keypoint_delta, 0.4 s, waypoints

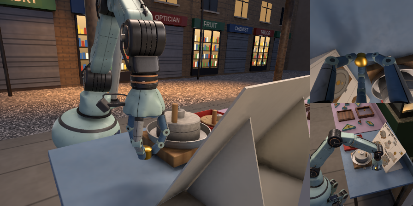R -22 218 414, 0 100 0, 24 0 97, 26, tips 0 -22 146, 18 10 146, -19 11 146. Base. Camera 1118, 0 24 97, 100 -1 0

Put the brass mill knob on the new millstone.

R509412517512501515491501487t500513495i485492492m516490492 B500500500
